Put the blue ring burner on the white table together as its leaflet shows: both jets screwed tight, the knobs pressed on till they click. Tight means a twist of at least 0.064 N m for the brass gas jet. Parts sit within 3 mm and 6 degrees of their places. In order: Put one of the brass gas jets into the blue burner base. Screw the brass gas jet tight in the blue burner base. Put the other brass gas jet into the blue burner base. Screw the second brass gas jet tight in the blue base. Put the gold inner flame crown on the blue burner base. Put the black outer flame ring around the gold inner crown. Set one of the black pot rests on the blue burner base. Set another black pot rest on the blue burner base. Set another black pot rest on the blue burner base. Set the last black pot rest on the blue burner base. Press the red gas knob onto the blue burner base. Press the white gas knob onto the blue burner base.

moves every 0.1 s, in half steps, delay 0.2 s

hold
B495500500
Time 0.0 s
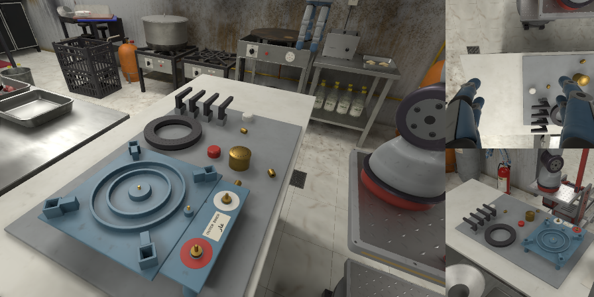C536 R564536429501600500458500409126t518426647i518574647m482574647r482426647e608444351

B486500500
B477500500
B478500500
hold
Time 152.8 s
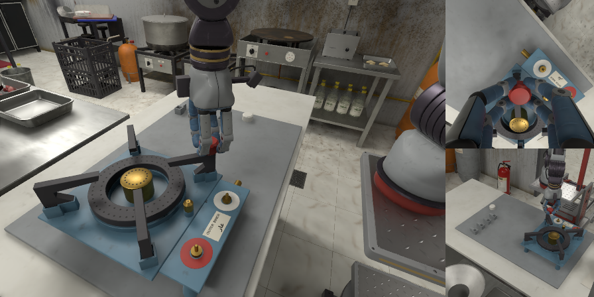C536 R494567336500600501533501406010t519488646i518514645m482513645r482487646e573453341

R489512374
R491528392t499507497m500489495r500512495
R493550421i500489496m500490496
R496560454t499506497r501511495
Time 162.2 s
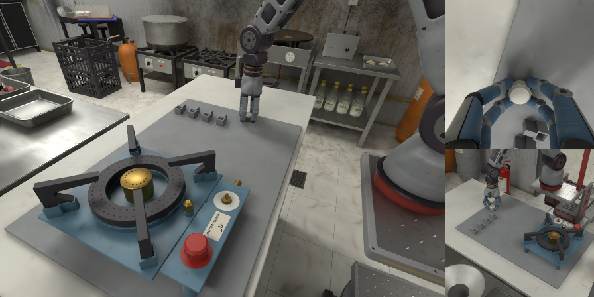C536 R525599429500600500499500400019t518482646i518517646m482517646r482483646e570464387

hold
Rt500513494i500481491m500481491r500518492
R500486500
R501460498t500514494i500480491m500480491
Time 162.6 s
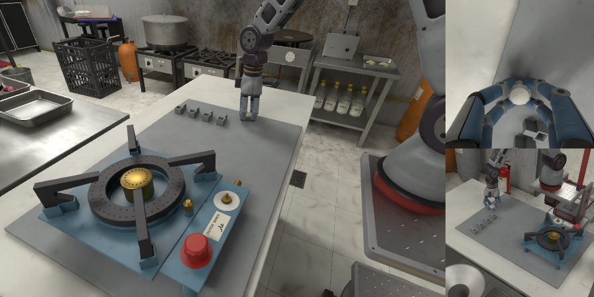C536 R525599429500600500499500400010t519486645i518512645m482512645r482488644e570464387

R496434483499502502500
R490420458500504500500
R483426425500506500500
R477446395498510499500
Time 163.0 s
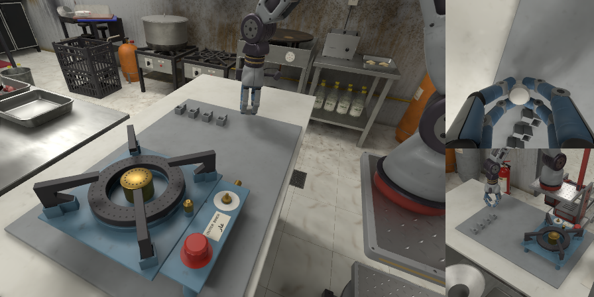C536 R525590427500600500498500400010t519487645i518512645m482512645r482488645e573461384

R472464376498512499500
R470472369498512499500
R470474369498512499500
R470476369498512499500
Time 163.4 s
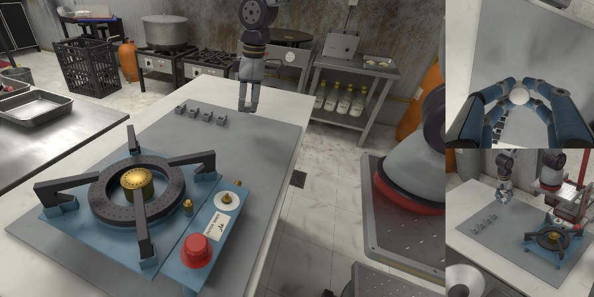C536 R520580405500600500491500400009t519487645i518512645m482512645r482488645e579454370

R471478367498514499500t499514494m500482492
R471476367497514501500
R470476369497512501500
R470476369497512501500
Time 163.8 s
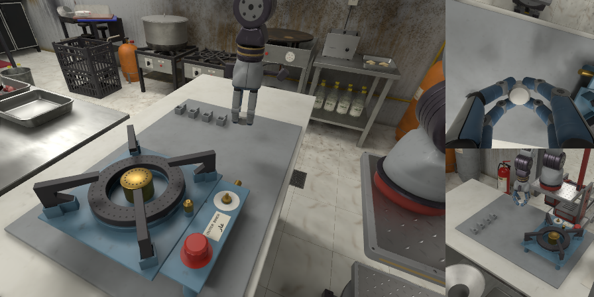C536 R515575379501600501482501402010t519487645i518512645m482512645r482488645e582450357

R470476369498512499500
R471474367498512499500
R469480371498512499500
R470492374497512501500
